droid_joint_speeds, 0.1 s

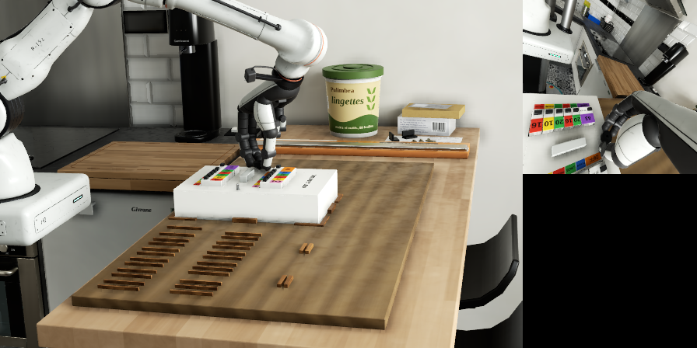R joints -11 39 75 -6 109 -166, 581 197 101, -1 -1 -100, -72 70 0, 22, tips 21 45 177, 34 88 178, 9 89 178, -14 57 94, -30 55 84. Torso joints 582. Base. Camera 1034 -1576 544, -24 94 -25, 97 24 -4

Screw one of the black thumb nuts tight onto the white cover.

[0.00, 0.00, 0.00, 0.00, 0.00, 0.00, 0.87, -0.001, -0.045, -0.009, 0.000, -0.011, 0.000, 0.000, 0.039, 0.001, 0.000, 0.000, 0.000, 0.000, 0.000, 0.000, 0.000, 0.000, 0.000, 0.00]
